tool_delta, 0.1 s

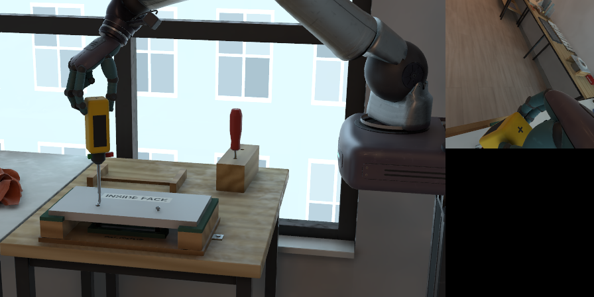R -249 322 1434, 1 100 0, -79 1 -61, 34, tips 27 20 124, 22 71 125, 5 67 125, -10 43 56, -22 42 51. Base. Camera 596, 0 27 96, 100 -2 0

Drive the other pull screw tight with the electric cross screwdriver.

R500500499500500500486t493535488i500481495m500485493r500499501l500500500 B500500500
